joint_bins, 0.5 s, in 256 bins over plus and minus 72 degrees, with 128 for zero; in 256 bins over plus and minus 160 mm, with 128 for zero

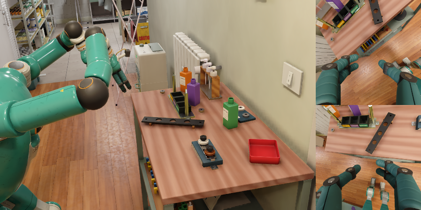R joints 123 46 -58 102 86 -93 169, 510 24 204, 37 22 -90, 14 -97 -18, 35, tips 0 -26 146, 12 25 147, -12 25 147. L joints 104 79 -38 131 -85 102 -59, 441 201 185, 41 -4 -91, -65 -71 -26, 46, tips 0 32 145, 12 -31 147, -12 -31 147. Torso joints 388. Base. Camera 400 -1239 688, 17 89 -42, 97 -21 -6

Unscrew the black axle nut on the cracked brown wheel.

128 128 128 128 128 128 128 70 128 128 128 128 128 128 128 128 128 128 128 128 128 128 128 128 94 128 128 128 128 128 128 128 128 128 128 190 129 111
